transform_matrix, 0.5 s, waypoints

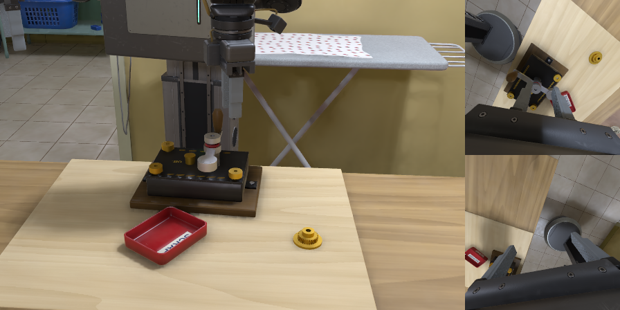R 457 -193 1137, 1 1 -100, -73 -68 -1, 110. L 505 251 1060, 0 0 -100, 88 48 0, 38. Base. Camera 1326 458 1390, -87 -22 -45, -25 97 1
right matrix: 0.684 -0.730 0.006 0.457 -0.730 -0.684 0.006 -0.193 0.000 -0.008 -1.000 1.137; gripper: 0.110
left matrix: -0.480 0.877 0.002 0.505 0.877 0.480 -0.002 0.251 -0.002 0.001 -1.000 1.060; gripper: 0.038
base: 0.000 0.000 0.000

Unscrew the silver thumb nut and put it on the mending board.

right matrix: 0.684 -0.730 0.006 0.457 -0.730 -0.684 0.006 -0.192 0.000 -0.008 -1.000 1.138
left matrix: 0.601 0.799 -0.008 0.507 0.799 -0.601 -0.004 0.227 -0.008 -0.004 -1.000 1.059
